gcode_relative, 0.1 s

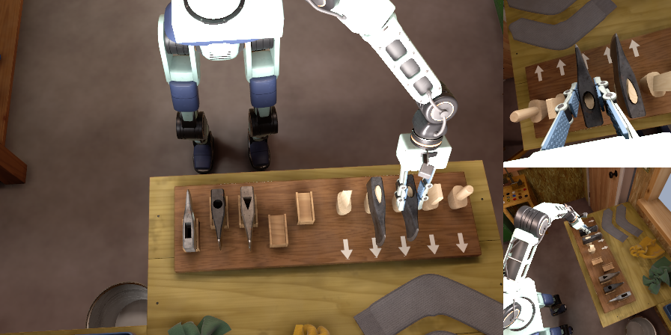R 531 434 129, 47 0 -88, 0 -100 0, 30. Base. Camera 844 41 1262, -35 2 -94, 6 100 0

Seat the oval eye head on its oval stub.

G91 G1 X0.2 Y0.0 Z-2.9 A0.0 B0.0 C0.0 S0.2
